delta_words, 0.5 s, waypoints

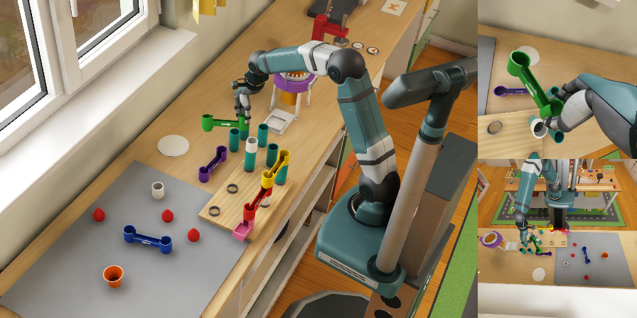R 82 1364 1592, 6 91 -41, -34 41 85, 30, tips 15 20 124, 21 66 126, 4 63 125. Base. Camera 1573, 3 70 72, 100 -5 0

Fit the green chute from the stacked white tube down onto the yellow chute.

R right 122 up 13 near 69 tipnear 7 cw 28 tipright 1 close 15t501521495i500487496m500493497 B500500500
